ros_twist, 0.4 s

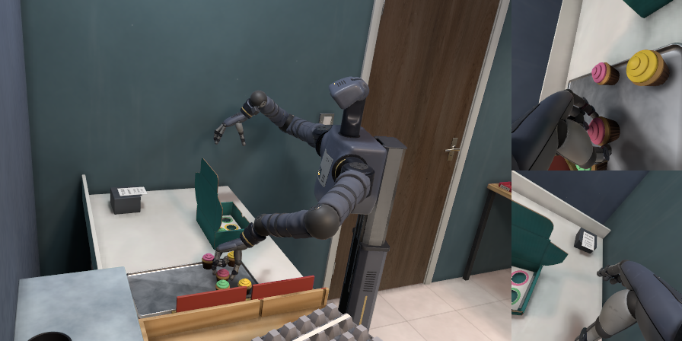R 466 -308 316, 0 0 -100, 100 0 0, 96, tips 15 -12 123, 21 106 124, 4 106 125, -13 107 122, -28 104 102. L 481 274 40, 17 37 -91, -91 42 0, 28, tips 15 -17 124, 15 -77 126, 6 -43 74, -10 -40 66, -21 -39 59. Base. Camera 567 1614 932, -11 -93 -36, -99 8 10

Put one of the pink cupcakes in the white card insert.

right_twist: {linear: {x: 0.000, y: 0.000, z: 0.000}, angular: {x: 0.00, y: 0.00, z: 0.00}}
right_gripper: {position: 0.096}
right_thumb: {thumb_x: 0.000, thumb_y: 0.000, thumb_z: 0.000}
right_index: {index_x: 0.000, index_y: 0.000, index_z: 0.000}
right_middle: {middle_x: 0.000, middle_y: 0.000, middle_z: 0.000}
right_ring: {ring_x: 0.000, ring_y: 0.000, ring_z: 0.000}
right_little: {little_x: 0.000, little_y: 0.000, little_z: 0.000}
left_twist: {linear: {x: 0.000, y: 0.000, z: 0.025}, angular: {x: 0.00, y: 0.00, z: 0.00}}
left_gripper: {position: 0.012}
left_thumb: {thumb_x: 0.000, thumb_y: -0.009, thumb_z: 0.000}
left_index: {index_x: 0.002, index_y: 0.014, index_z: -0.001}
left_middle: {middle_x: 0.000, middle_y: 0.000, middle_z: -0.008}
left_ring: {ring_x: 0.000, ring_y: -0.001, ring_z: -0.009}
left_little: {little_x: 0.001, little_y: 0.000, little_z: -0.009}
cmd_vel: {linear: {x: 0.000, y: 0.000}, angular: {z: 0.000}}
